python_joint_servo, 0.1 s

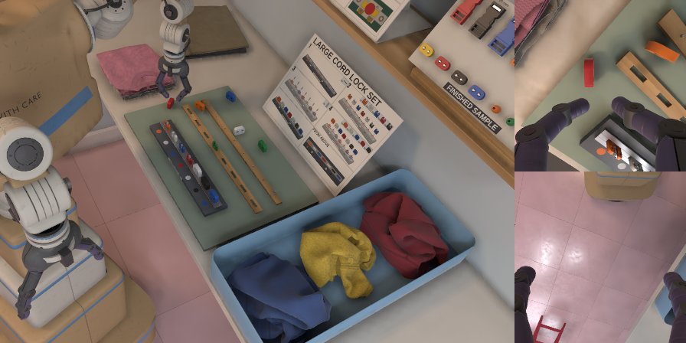R joints 121 11 -102 91 -83 29 78, 388 -130 350, 0 0 -100, 0 100 0, 126, tips 0 -74 146, 0 74 147. L joints 55 121 -131 117 -17 -8 -82, -37 551 77, 0 0 -100, 90 44 -1, 22, tips 0 20 146, 0 -19 147. Torso joints 560. Base. Camera 812 -316 1153, -33 57 -75, 77 63 14
right.servo_j([2.105, 0.197, -1.788, 1.590, -1.456, 0.512, 1.366])
right.gripper.move(0.126)
right.move_thumb(0.000, -0.074, 0.146)
right.move_index(0.000, 0.074, 0.147)
left.servo_j([0.954, 2.112, -2.279, 2.041, -0.298, -0.141, -1.429])
left.gripper.move(0.022)
left.move_thumb(0.000, 0.020, 0.146)
left.move_index(0.000, -0.019, 0.147)
torso.move(0.560)
base.move(0.000, 0.000, 0.000)

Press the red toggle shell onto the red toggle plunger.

right.servo_j([2.104, 0.197, -1.789, 1.588, -1.456, 0.511, 1.364])
left.servo_j([0.990, 2.088, -2.398, 1.948, -0.208, -0.091, -1.527])
left.move_thumb(0.000, 0.019, 0.146)
